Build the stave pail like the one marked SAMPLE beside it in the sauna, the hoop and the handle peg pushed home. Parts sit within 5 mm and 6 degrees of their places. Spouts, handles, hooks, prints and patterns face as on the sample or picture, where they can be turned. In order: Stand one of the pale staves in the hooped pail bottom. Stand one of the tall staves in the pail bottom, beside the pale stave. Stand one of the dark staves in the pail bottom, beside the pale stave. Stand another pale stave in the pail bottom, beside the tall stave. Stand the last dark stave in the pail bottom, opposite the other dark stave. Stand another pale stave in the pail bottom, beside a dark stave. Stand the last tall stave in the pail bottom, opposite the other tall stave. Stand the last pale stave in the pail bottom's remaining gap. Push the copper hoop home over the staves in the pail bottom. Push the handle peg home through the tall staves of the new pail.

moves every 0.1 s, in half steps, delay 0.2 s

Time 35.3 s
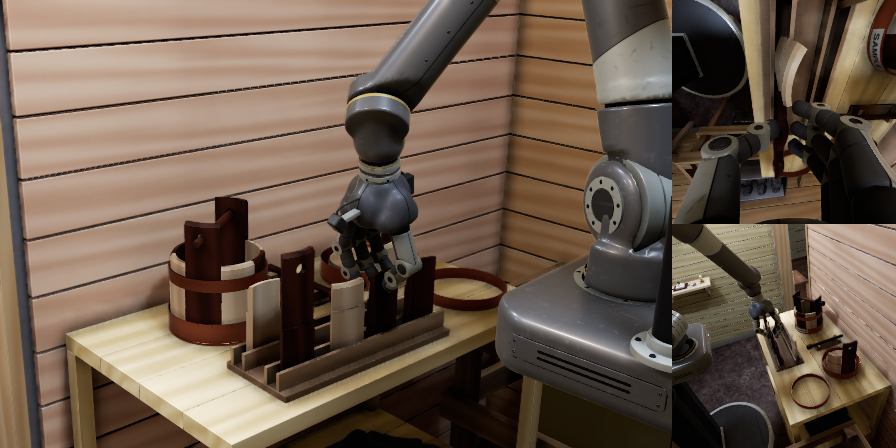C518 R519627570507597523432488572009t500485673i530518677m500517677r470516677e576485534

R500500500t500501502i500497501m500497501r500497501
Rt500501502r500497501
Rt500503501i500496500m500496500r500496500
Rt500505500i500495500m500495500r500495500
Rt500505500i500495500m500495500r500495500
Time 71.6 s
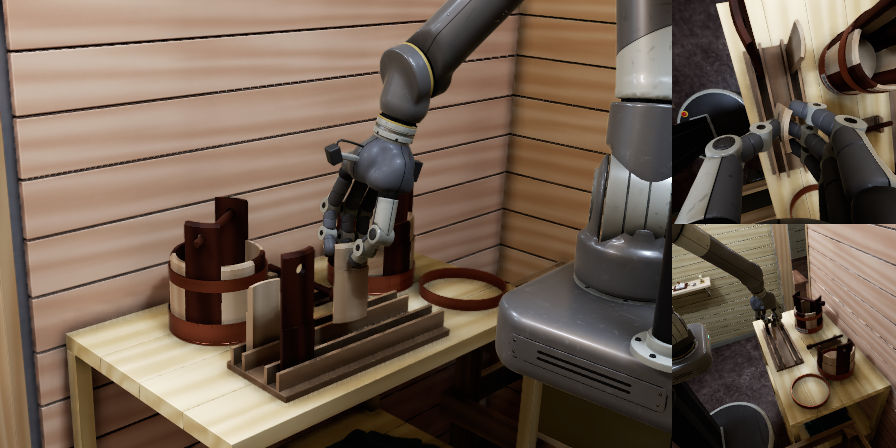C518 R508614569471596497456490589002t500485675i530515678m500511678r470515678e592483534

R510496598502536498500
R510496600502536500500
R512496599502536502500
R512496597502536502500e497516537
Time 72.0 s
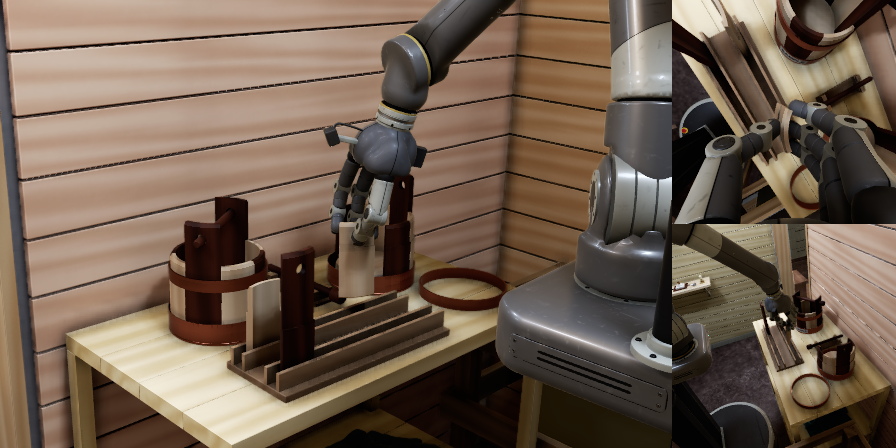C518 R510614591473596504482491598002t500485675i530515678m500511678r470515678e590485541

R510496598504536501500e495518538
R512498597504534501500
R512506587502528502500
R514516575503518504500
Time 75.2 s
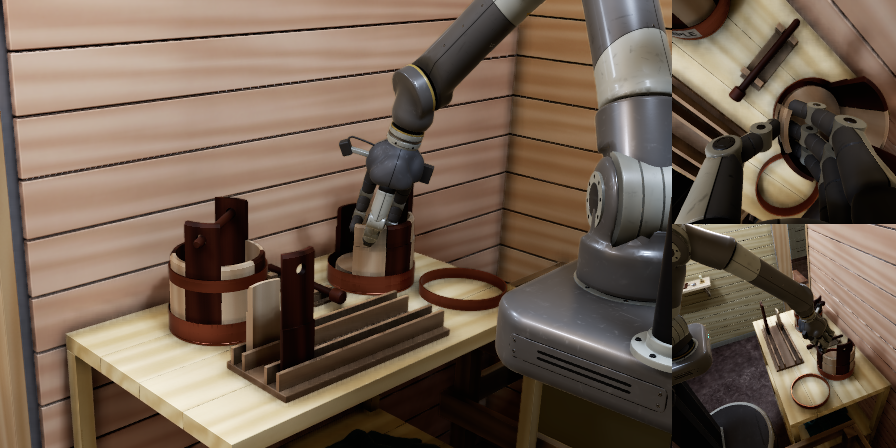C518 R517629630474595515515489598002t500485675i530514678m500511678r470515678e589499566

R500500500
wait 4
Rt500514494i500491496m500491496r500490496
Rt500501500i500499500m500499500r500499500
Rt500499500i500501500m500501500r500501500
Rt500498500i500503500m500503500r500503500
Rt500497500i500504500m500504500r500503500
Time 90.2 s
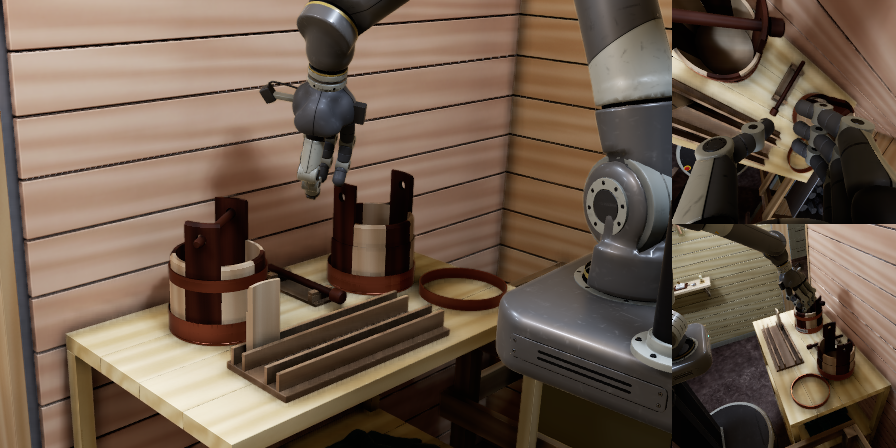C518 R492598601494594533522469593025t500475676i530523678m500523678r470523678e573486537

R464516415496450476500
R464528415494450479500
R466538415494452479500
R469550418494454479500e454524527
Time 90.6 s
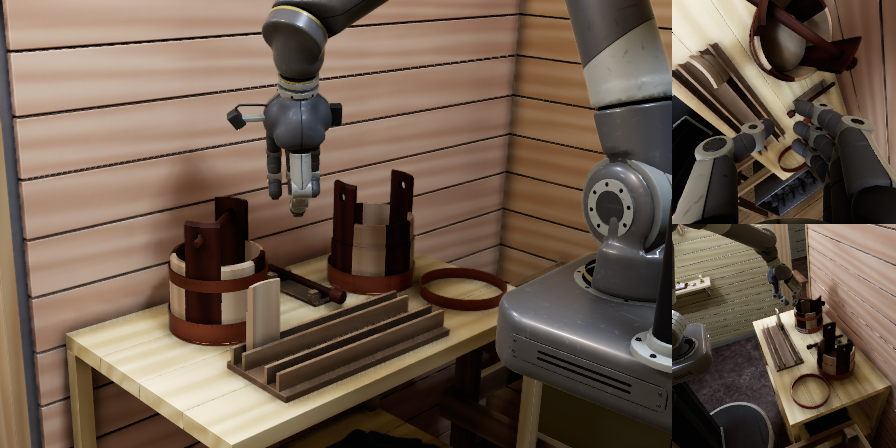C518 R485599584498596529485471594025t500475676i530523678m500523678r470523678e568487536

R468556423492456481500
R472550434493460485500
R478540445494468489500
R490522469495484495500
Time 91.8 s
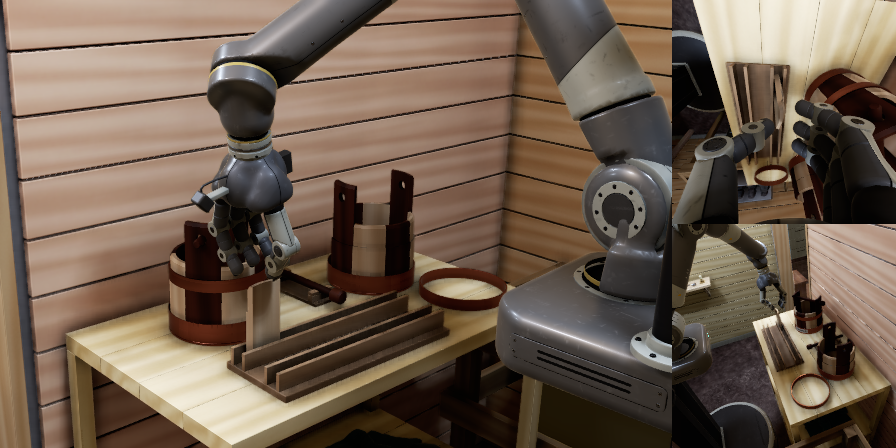C518 R474616556507597523431488571025t500475676i530523678m500523678r470523678e553495542

R498550502t500512496i500493498m500494498r500493498
R500544500t500502500i500498500m500499500r500498500
R502526500t500510497i500494499m500495499r500494499
R500508500t500497502i500501501m500500501r500500501
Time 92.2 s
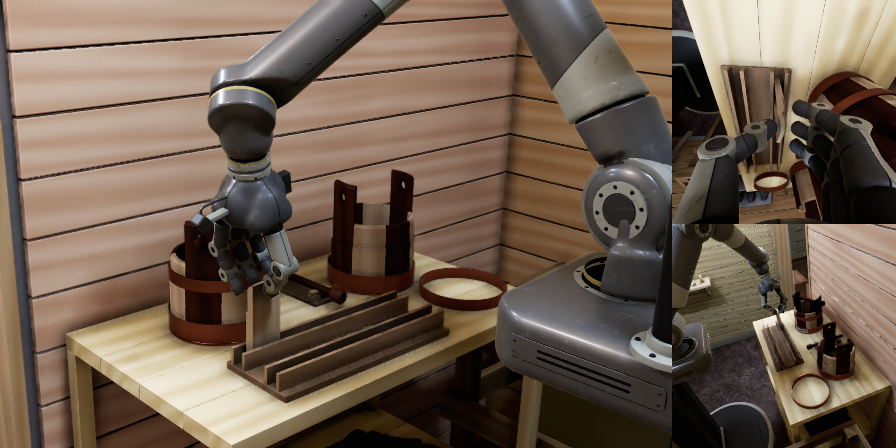C518 R474624556507597523431488571015t500481674i530518677m500519677r470519677e549498544

Rt500504499i500497499m500498500r500498500
Rt500499502i500498501m500499501r500498501
Rt500501502i500496501m500497501r500496501
Rt500501502m500497501
Rt500503501i500495500m500496500r500495500
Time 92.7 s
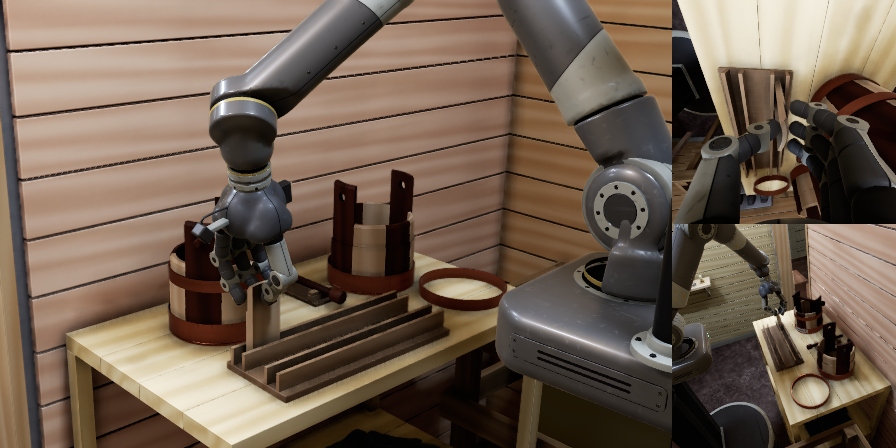C518 R474627556507597523431488571010t500484674i530515677m500517677r470516678e548499545

Rt500505500i500494500m500495500r500494500
Rt500503500i500494500m500498500r500494500
Rt500505498i500498499m500497499r500498499
Rt500516492i500494496m500491496r500494496
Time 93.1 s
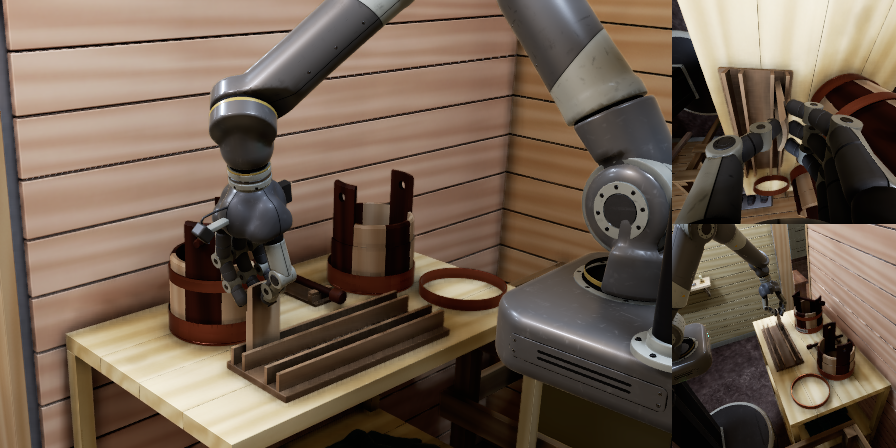C518 R474627556507597523431488571006t500485676i530510678m500514678r470511678e548499545

Rt500525486i500489493m500486493r500489493
Rt500527485i500487494m500484493r500487494
Ri500487494m500484493
hold
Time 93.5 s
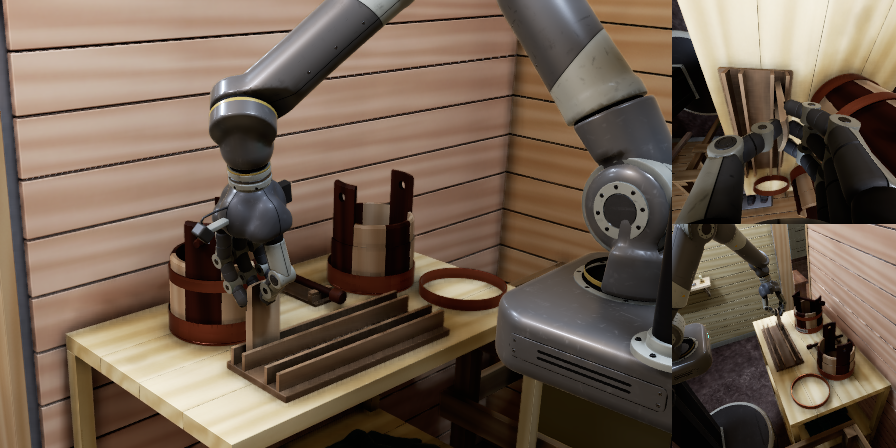C518 R474627556507597523431488571003t500487675i530508677m500513678r470508677e548499545

hold
R500470500
R501440504500498500500
R506428521500494500500e541476491
R512432545500490500500e546478498
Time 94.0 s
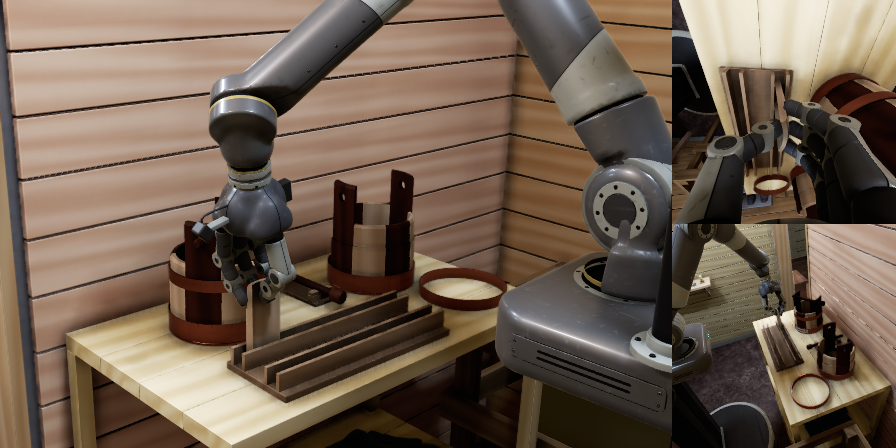C518 R474624556507597523431488571002t500488675i530508677m500513678r470508677e549498544

R517440570498488500500
R521446584498484500500
R523454591498480500500
R523460595500480498500
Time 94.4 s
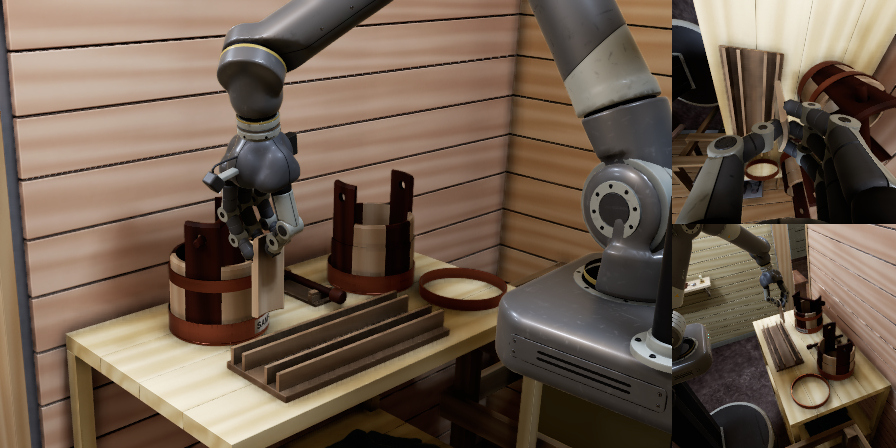C518 R476609565504597523426488566002t500488675i530508677m500513678r470508677e559493543

R524468597500480498500
R524476599500480500500
R527486603500478500500e527508536
R527496603500478500500m500483493e524514542
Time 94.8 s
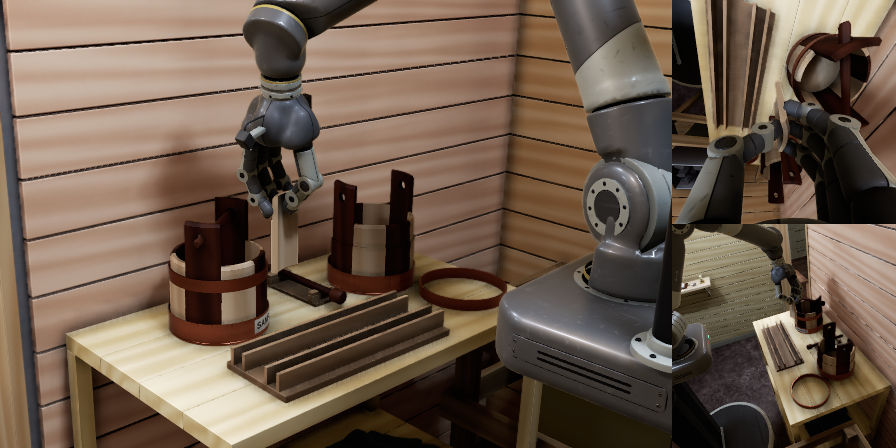C518 R481600586501597522417489554002t500488675i530508677m500513678r470508677e567491546

R525500603500478502500e522518543
R525500601500478502500
R527498601502478500500
R527500603502478500500
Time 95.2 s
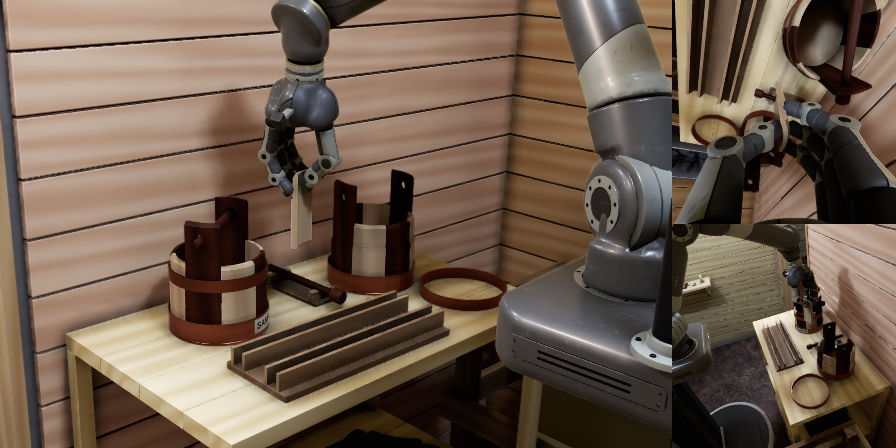C518 R487598609497598522409488539002t500488675i530508677m500513678r470508677e572494554

R525500603502478502500
R525504601502480502500
R524518597502480502500
R522538586502482502500e512546557
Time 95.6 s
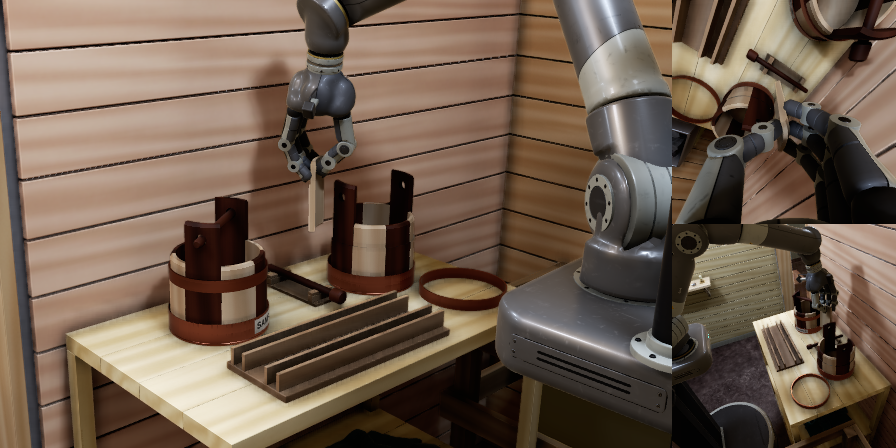C518 R493598632493597521403488523002t500488675i530508677m500513678r470508677e576500565

R516566554502488502500
R509582519
R510572498502500500500
R511552494
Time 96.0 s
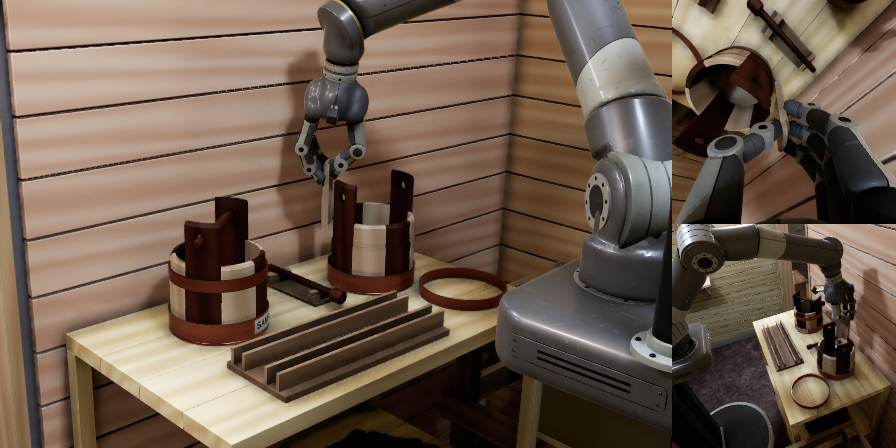C518 R497607650489597520401487510002t500488675i530508677m500513678r470508677e578510576

R509528496
hold
Ri500488495m500482492r500489495
hold
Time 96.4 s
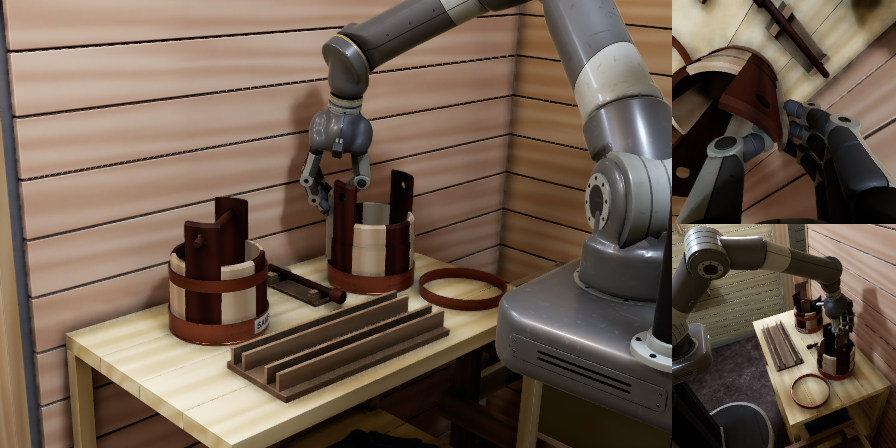C518 R499619650490597521401487510002t500488675i530508677m500513678r470508677e578513579

R500500500
hold
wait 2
R502500500
R508502499
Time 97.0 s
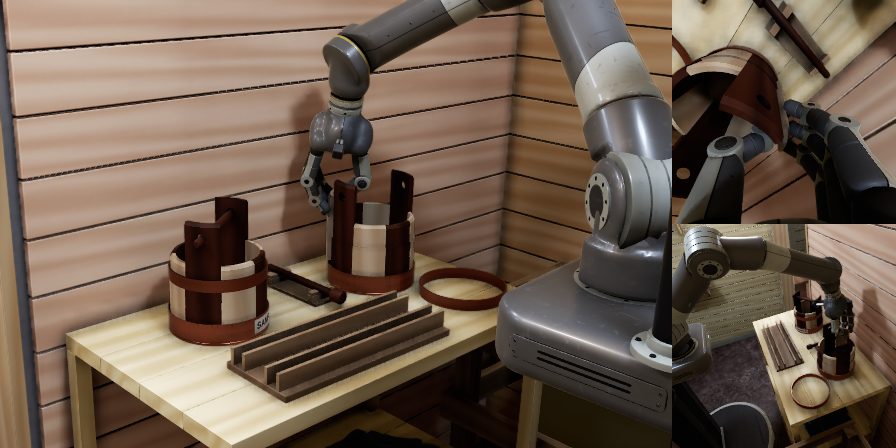C518 R499619650489597521401487510002t500488675i530508677m500513678r470508677e578512579

R510504498
R510504498
R509504496502500500500
R504506499
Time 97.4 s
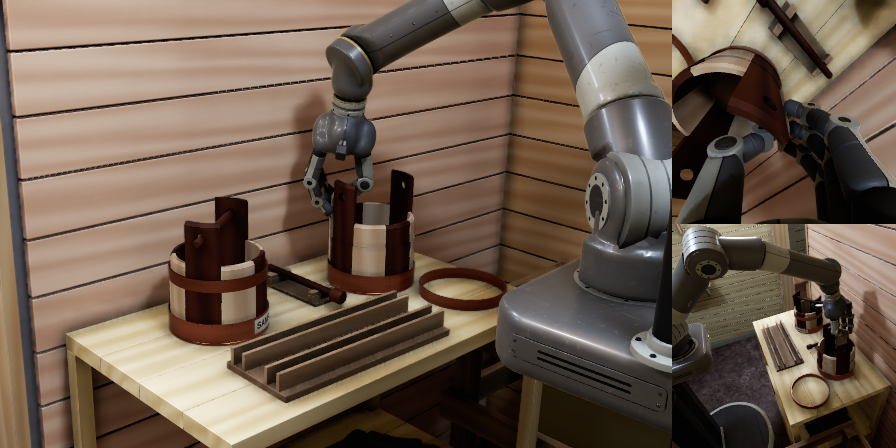C518 R501620649489597521401487510002t500488675i530508677m500513678r470508677e579512579

R496506501
R494510501
R496510501
R500510498
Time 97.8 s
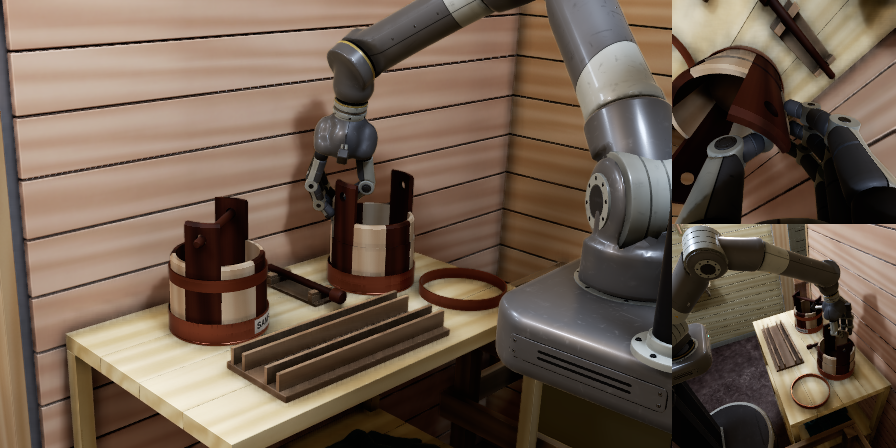C518 R501621649489597522401487510002t500488675i530508677m500513678r470508677e579512578

R502510498
R502510500
R500510500
R500510500
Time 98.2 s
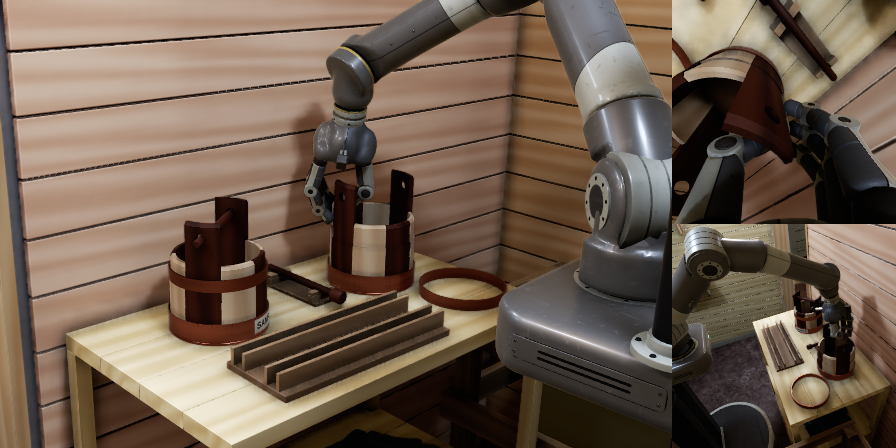C518 R501624649490597522401487510002t500488675i530508677m500513678r470508677e578513579

R500510500
R500510500
R500512500
R502510500
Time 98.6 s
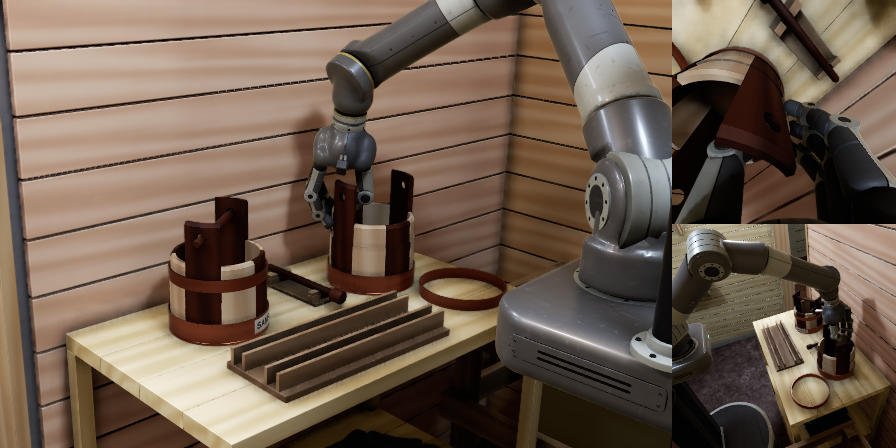C518 R501626649489597522401487510002t500488675i530508677m500513678r470508677e578514580

R502510500m500481491
hold
R500502500
hold
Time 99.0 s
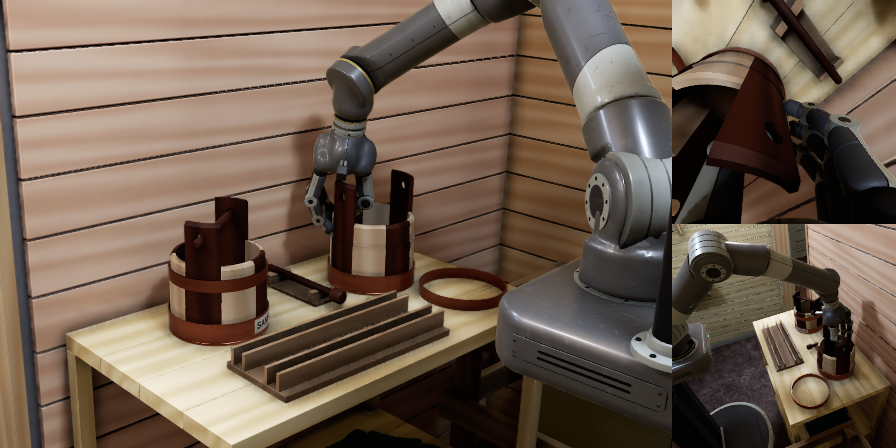C518 R501629649490597522401487510002t500488675i530508677m500513678r470508677e577515581

R500500500
hold
Rt500513494i500494498m500490496r500495498
Rt500501500i500499500m500499500r500499500
Rt500499500i500501500m500501500r500502500
Rt500498500i500503500m500503500r500503500
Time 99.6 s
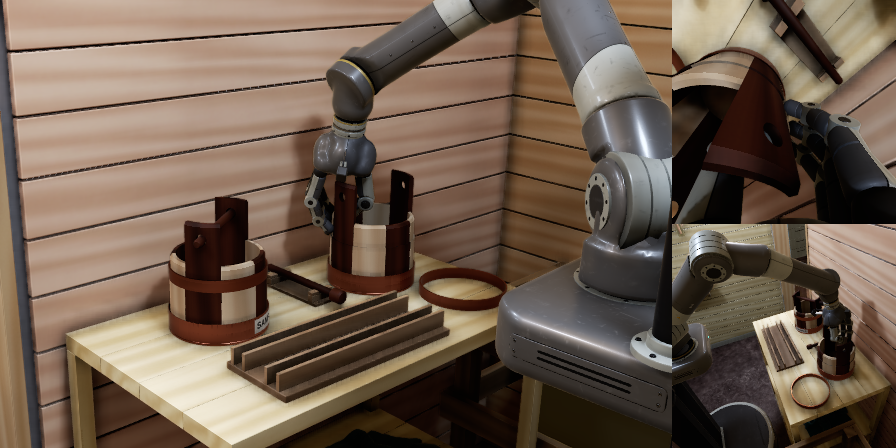C518 R501629649490597522401487510002t500487675i530508677m500513678r470508677e577515581

Rt500497499i500504499m500504499r500504499
Rr500503500
Rt500497500i500503500m500502500r500503500
Ri500505501m500500501r500504501
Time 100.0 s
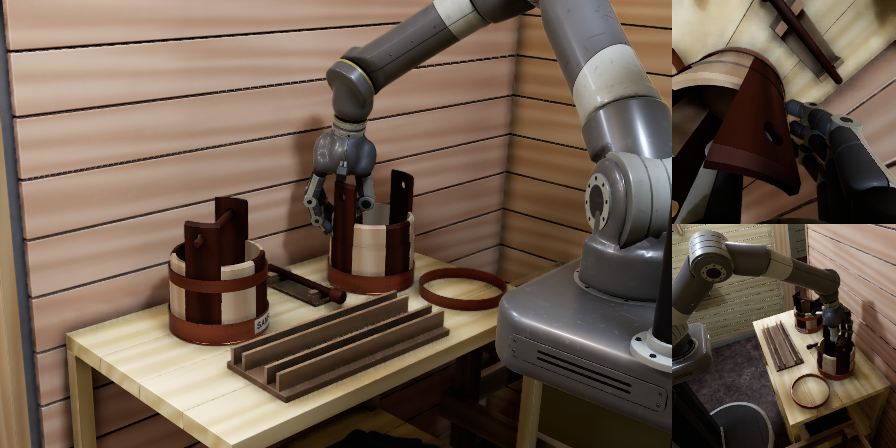C518 R501629649490597522401487510008t500485675i530511677m500516678r470511677e577515581

Rt500498501r500504501
Rt500498501
hold
Ri500501500r500501500
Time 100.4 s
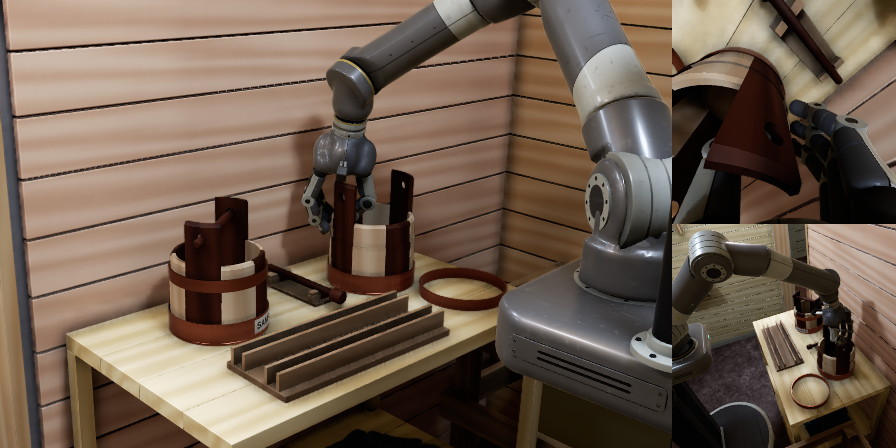C518 R501629649490597522401487510012t500482675i530516678m500518678r470516678e577515581

hold
R500486500t500491500i500509500m500508500r500509500
R500460500e513488492
R504436497500498500500
R511424496498496498500
R521416494497492496500
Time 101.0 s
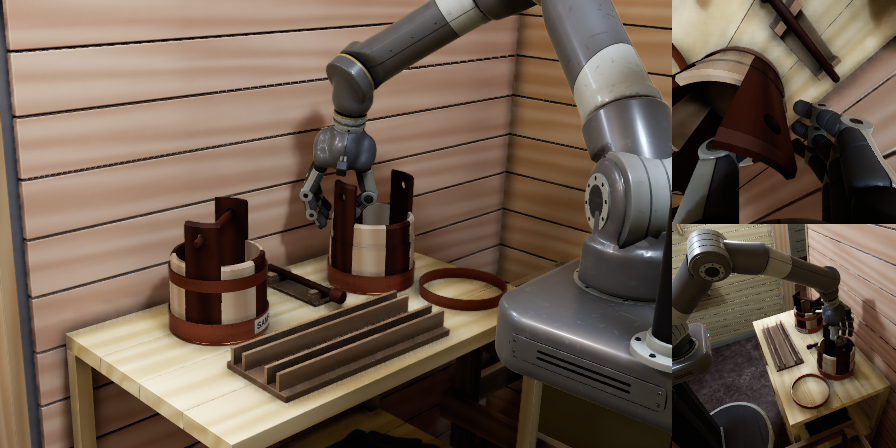C518 R501625649489597522401487510023t500476676i530522678m500522678r470523678e579513580

R535412490497486494500
R554422486495480493500t500492500i500508500m500508500r500508500
R574440480494474491500t500484500i500517500m500517500r500516500
R585464476492470489500t500481500i500519500m500519500r500519500
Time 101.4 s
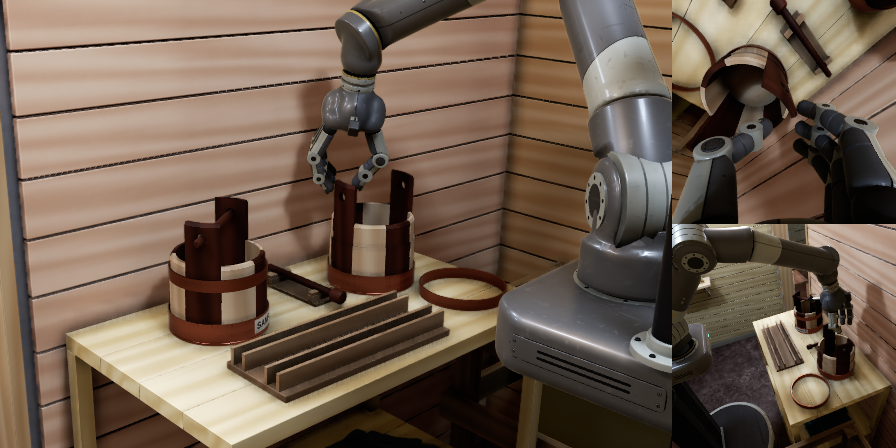C518 R506606648490597520401489503030t500472676i530525678m500525678r470525678e584506573

R591482473490468490500e555480476
R591500473490468490500r500507500
R593516475490468492500
R587536476490468492500
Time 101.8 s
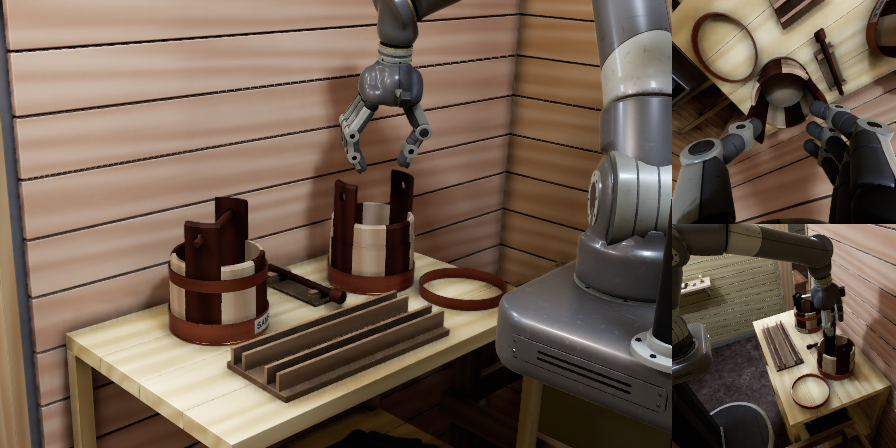C518 R524597642493599514402496482064t500456676i530543678m500543678r470543678e595499566

R579556477492470491500
R566574482493476493500
R552586486493482495500
R545590488495484497500e528530531
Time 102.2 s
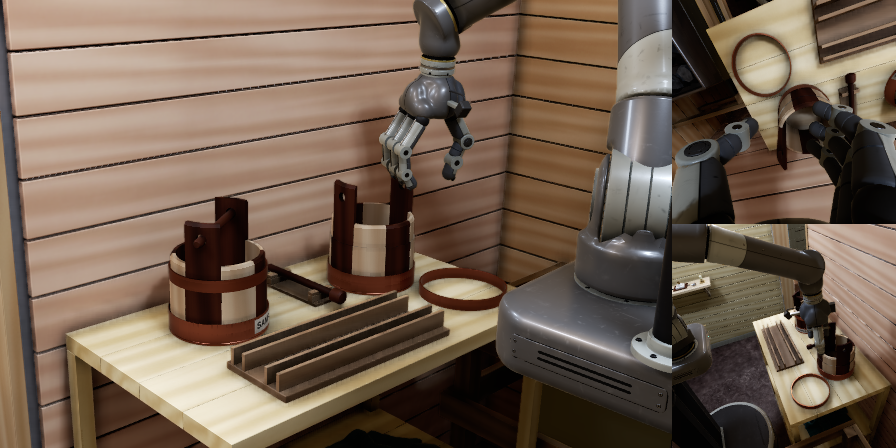C518 R543604637497600507409500458069t500453676i530545678m500545678r470545678e604497563

R543592488495486497500
R539592489495486497500
R533590490498486498500
R525582491498490498500
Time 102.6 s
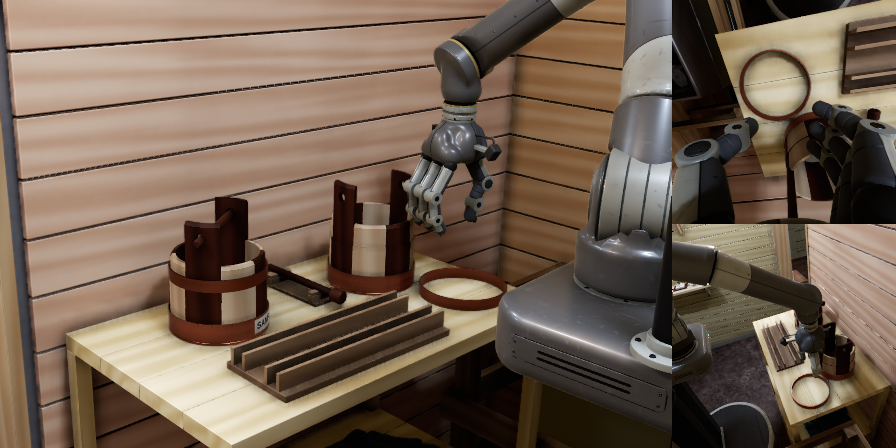C518 R554624634499600502415500447069t500453676i530545678m500545678r470545678e610503569

R515570495
R504548499
R500520500
hold
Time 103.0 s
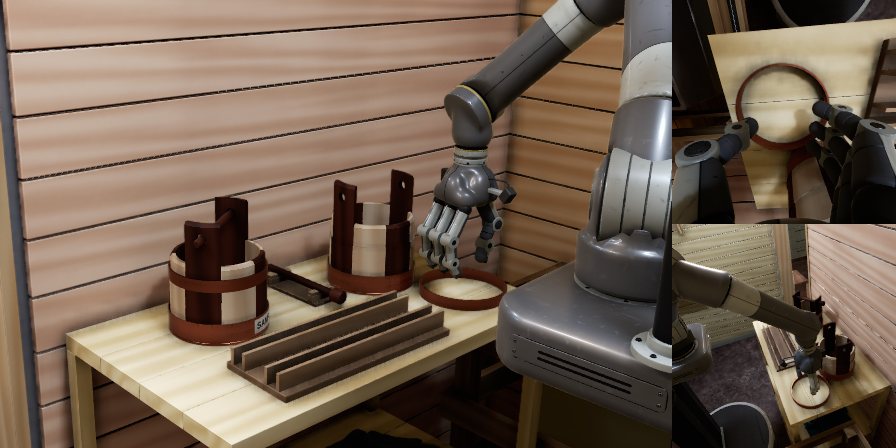C518 R560643632500600499419500441069t500453676i530545678m500545678r470545678e612511577

hold
hold
R500500500t500499500m500501500r500501500
Rt500488501i500511501m500512501r500512501
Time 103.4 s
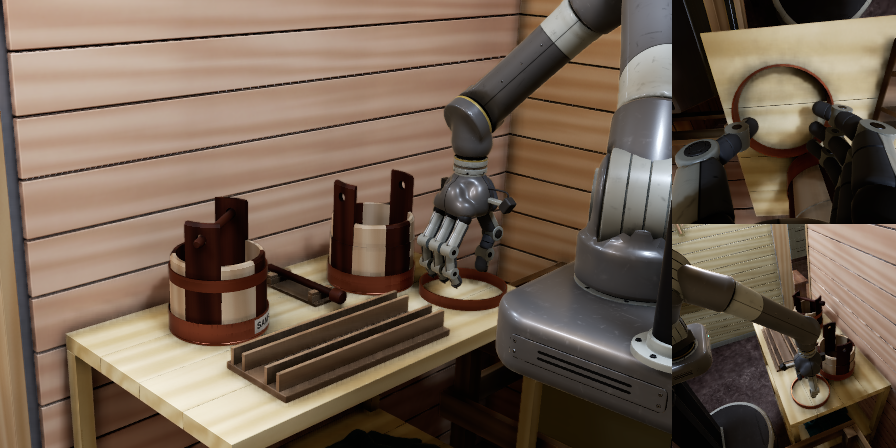C518 R560645632500600500419500441069t500453676i530545678m500545678r470545678e612512578

Rt500462499i500534499m500535499r500535499
Rt500443489i500552493m500548493r500551493
Rt500443482i500550488m500556483r500550487
Rt500460481i500537485m500538484r500536485
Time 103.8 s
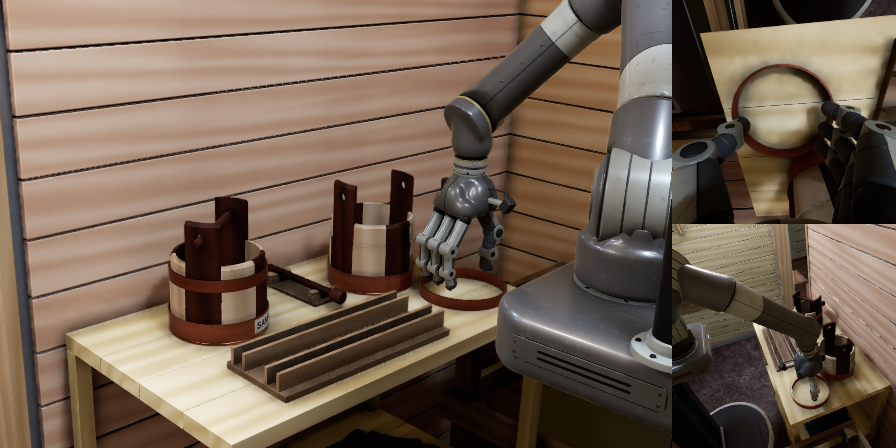C518 R560645632500600500419500441112t500432677i530566679m500567679r470567679e612512578

Rt500477486i500525486m500525486r500525486
Rm500511493
Rt500495496
Rt500497497
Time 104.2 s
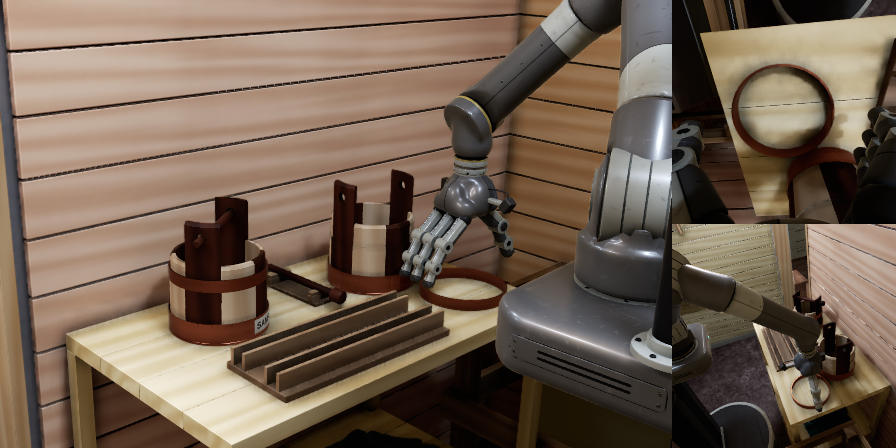C518 R560645632500600500419500441152t500385660i530614663m500615662r470614663e612512578

R500502500t500505505i500495503m500495503r500495503
R500514498t500512510i500487509m500487509r500487509
R500528498i500487509r500487509
R500534498t500514510i500490507m500490507r500490507
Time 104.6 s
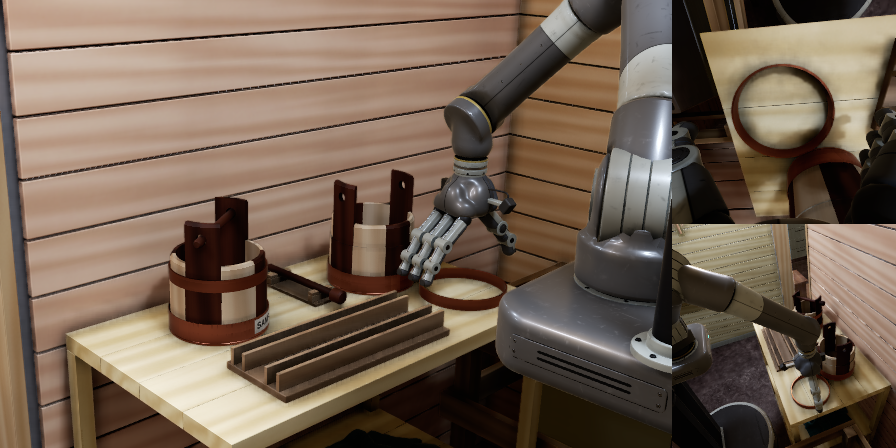C518 R560646632500600500419500441152t500383659i530615662m500615662r470616662e612512578

R500530500t500510507i500493505m500493505r500492505e505518515
R500518500t500504503i500494504m500493504r500493504
Rt500503502i500495503m500495503r500495503
Rr500498501
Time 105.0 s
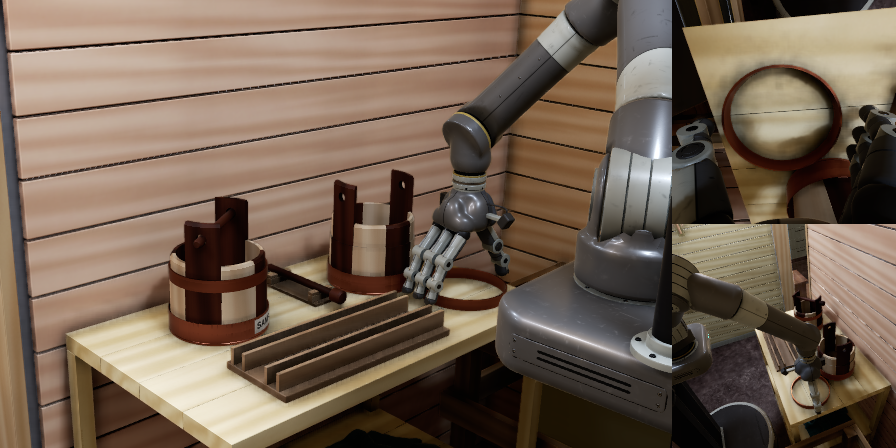C518 R560653632500600500419500441152t500397669i530603671m500603671r470602671e611516581

Rt500509504i500494502m500495502r500496502
Rt500505503i500495503m500495503r500495503
Rt500508505i500490505m500490505r500490505
Rr500491504
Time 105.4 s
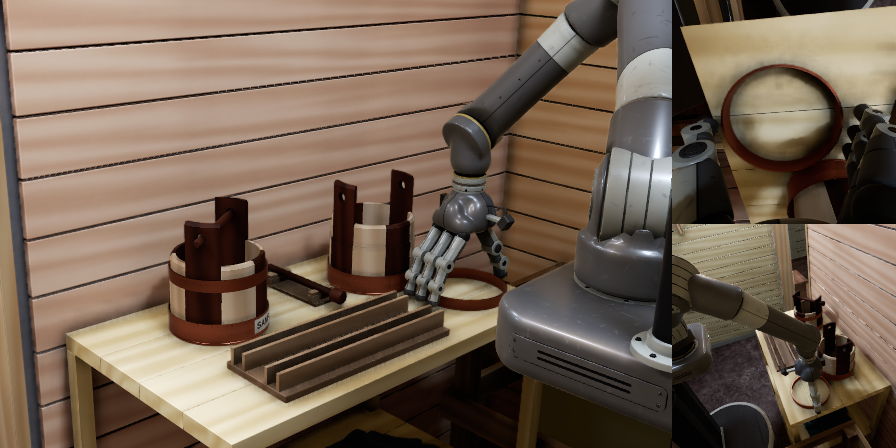C518 R560653632500600500419500441152t500401672i530597674m500597674r470598673e611516582

Rt500508503i500491503m500491503r500491503
Rt500509502i500493501m500493501r500492501
Rt500496498m500499500
Ri500496500m500499501r500495500
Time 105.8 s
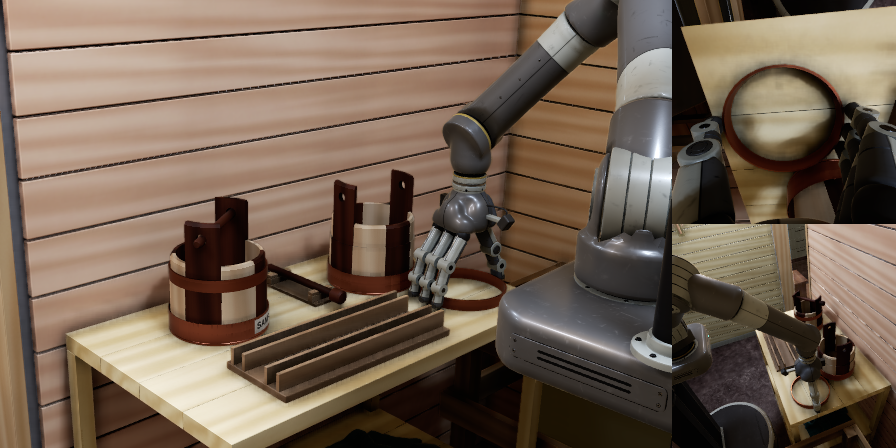C518 R560653632500600500419500441152t500407675i530587678m500589678r470587678e611516582

Rt500509504i500498501m500494502r500498501
Rt500524508i500492503m500487504r500492503
Rt500537510i500486504m500481505r500485504
Rt500536508i500482504m500479505r500482504
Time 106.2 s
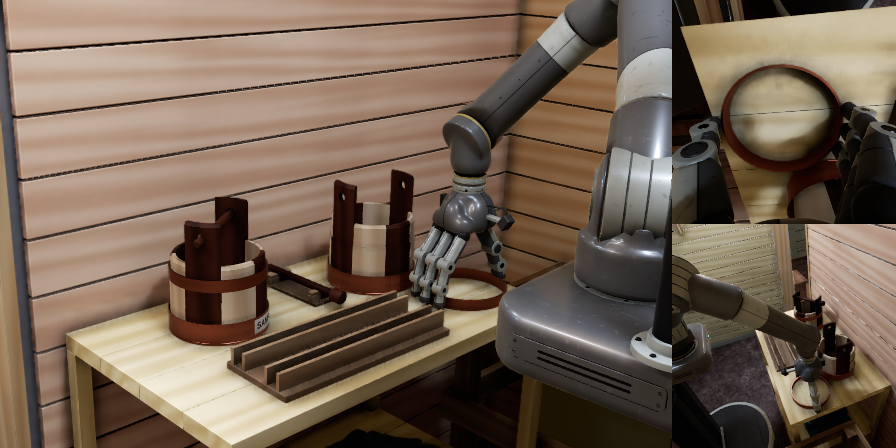C518 R560653632500600500419500441152t500405674i530583679m500588678r470582678e611516582

Rm500478505
Rr500482504
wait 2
R500474500
R500444500
R498424500500502500500
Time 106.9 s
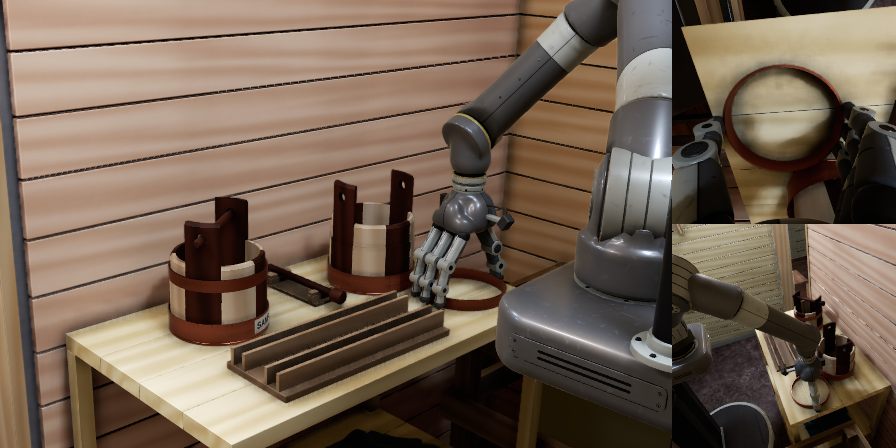C518 R560653632500600500419500441152t500409676i530582679m500588678r470582679e611516581

R496416501500504500500
R492406503500508500500
R491396504498512500500
R487392504498512500500e494464456
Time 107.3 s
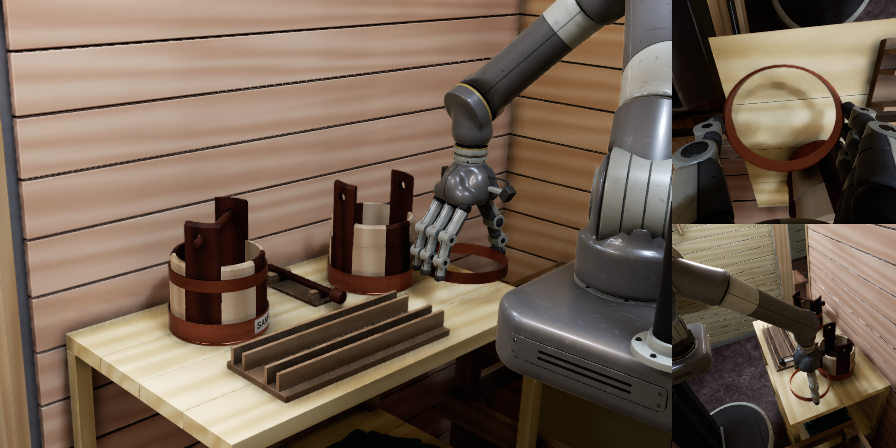C518 R559638632500600500419500442152t500409676i530582679m500588678r470582679e612508574

R485394507500514500500e493468461
R477398508500524500500t500534508m500477506
R468404512498534500500
R456430516498544500500
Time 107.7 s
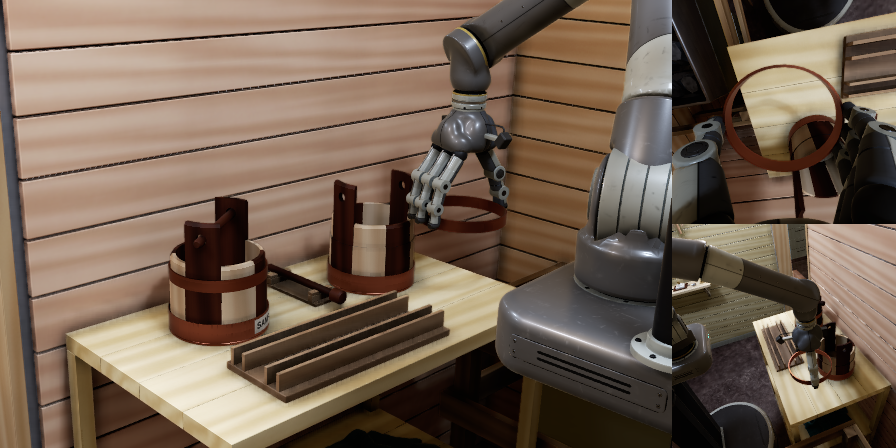C518 R557614633500600500413500450152t500409676i530582679m500588678r470582679e611499564

R449458521500554498500
R447480522500556498500
R445494520500556500500
R447500520500556500500
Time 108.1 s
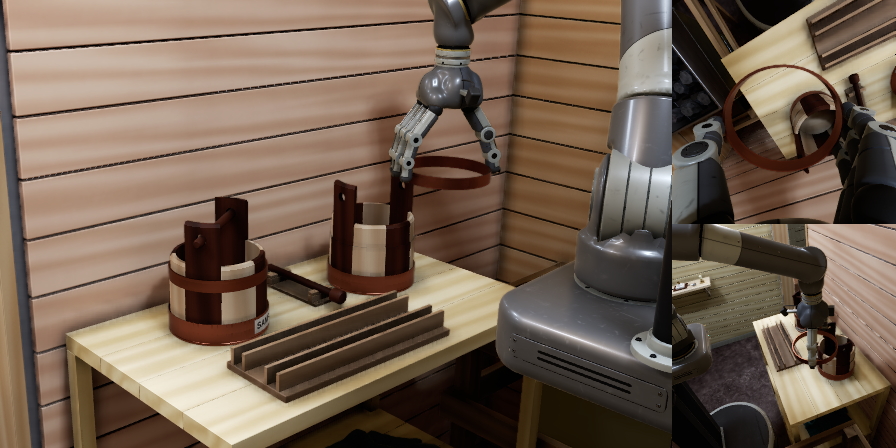C518 R548598637500600500402500482152t500409676i530582679m500587678r470581679e603496561

R447502520500556500500e468520526
R447500522502556502500
R449500521502556502500t500533508
R447498520500556500500
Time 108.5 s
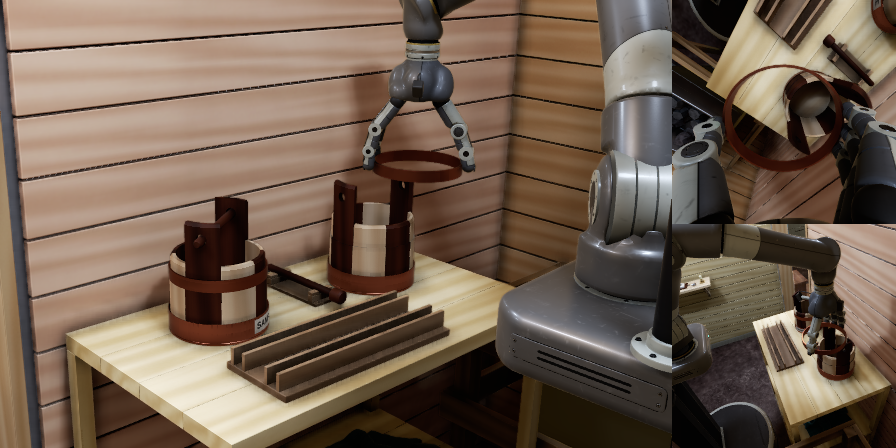C518 R535597641500600499403501526152t500409676i530582679m500587678r470581679e594500567

R446502518500556500500
R453510519502548500500
R464516513502538502500
R481512508500522502500
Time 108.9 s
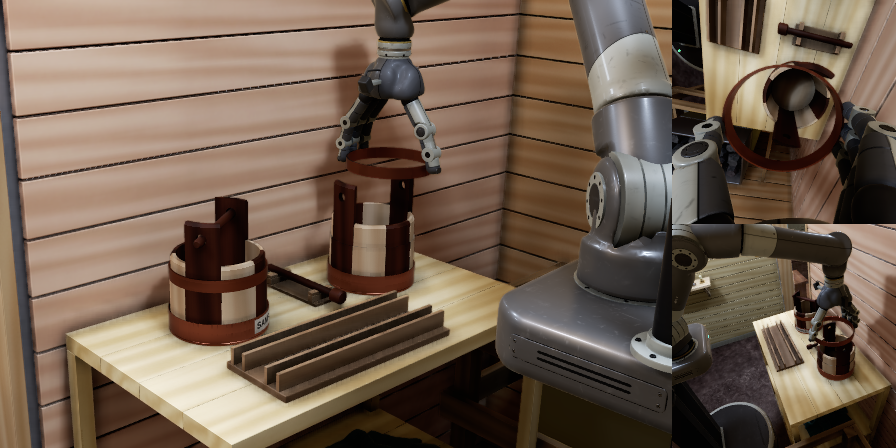C518 R525597645500600499420501561152t500409676i530582679m500587678r470581679e585505572

R494502503
hold
hold
Rt500532508m500476506
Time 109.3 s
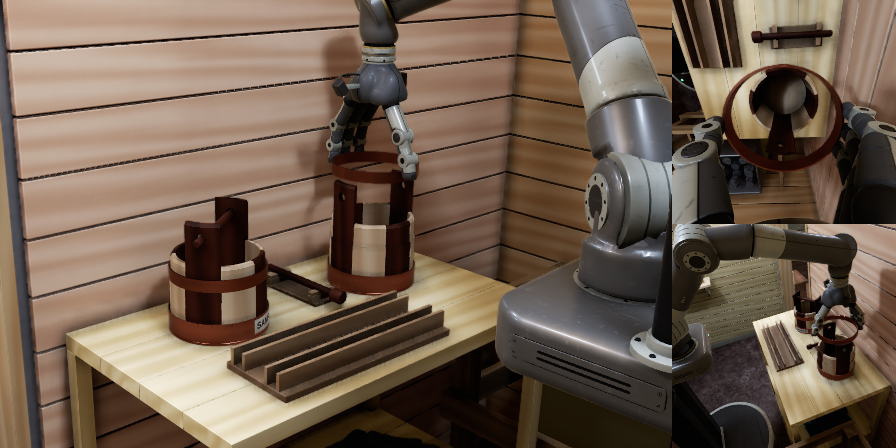C518 R519600648500600499437501578152t500409676i530582679m500587678r470581679e580508575

hold
hold
R502506498
R500512498
R500516500
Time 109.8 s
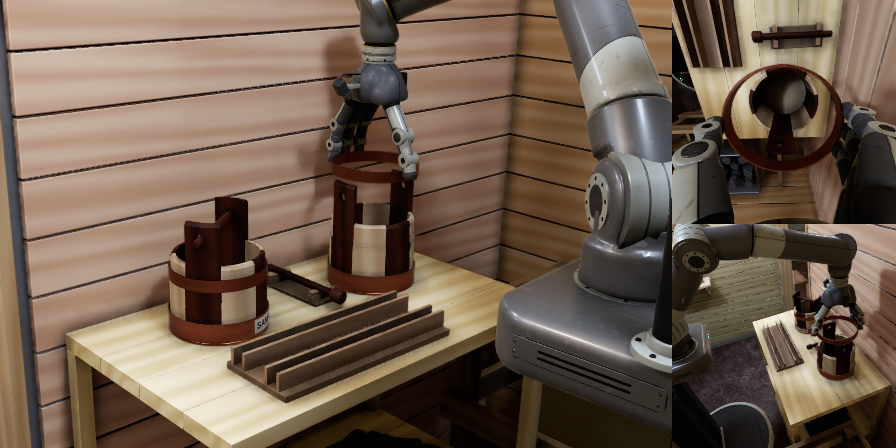C518 R519600648500600500437500578152t500409676i530582679m500587678r470581679e581508575

R500516500
R500518500
R500520500
R500528498
